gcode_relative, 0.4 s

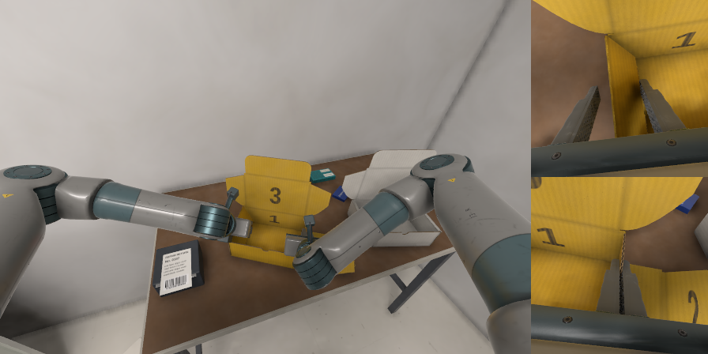R 562 -176 42, 78 -19 -60, -24 -97 0, 2. L 599 46 40, 55 -17 -82, -29 -96 0, 61. Base. Camera 142 -7 615, 79 -6 -61, -8 -100 0

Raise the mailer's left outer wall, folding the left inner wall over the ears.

T1 G91 G1 X0.4 Y0.0 Z-0.3 A0.0 B0.0 C0.0 S0.0
T2 G91 G1 X0.7 Y0.2 Z-0.4 A-0.7 B-1.6 C0.0 S60.4
